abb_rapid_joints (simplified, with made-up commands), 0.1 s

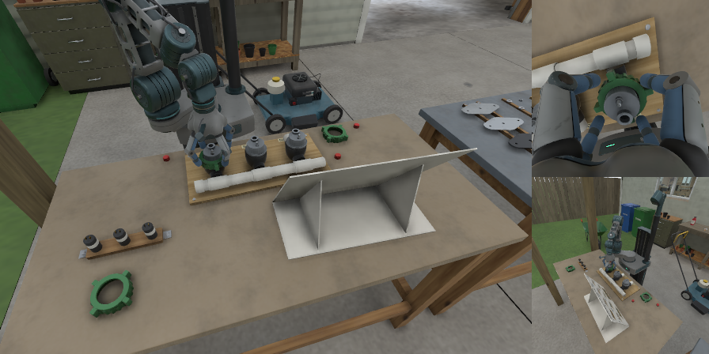R joints 48 -83 -13 140 0 53 -173, 356 7 93, 0 0 -100, -88 -47 0, 93, tips 0 -56 157, 56 0 157, 0 55 157, -56 0 157. Torso joints 584. Base. Camera 1021 -12 647, -67 19 -72, 28 96 -1
MoveAbsJ [47.8,-83.3,-13.1,140.3,0.3,52.8,-172.9], v10, fine, tool0;
g_MoveTo 92.5;
Set_thumb [0.0,-56.2,157.2];
Set_index [56.0,0.0,157.3];
Set_middle [0.0,55.4,156.8];
Set_ring [-55.8,0.0,157.0];
Set_torso [584.3];
Set_base [0.0,0.0,0.0];

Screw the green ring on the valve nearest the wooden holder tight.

MoveAbsJ [47.7,-83.2,-13.1,140.4,0.3,52.8,-171.6], v10, fine, tool0;
g_MoveTo 78.2;
Set_thumb [0.0,-47.8,157.2];
Set_index [48.0,0.0,157.3];
Set_middle [0.0,50.4,156.8];
Set_ring [-47.8,0.0,157.0];
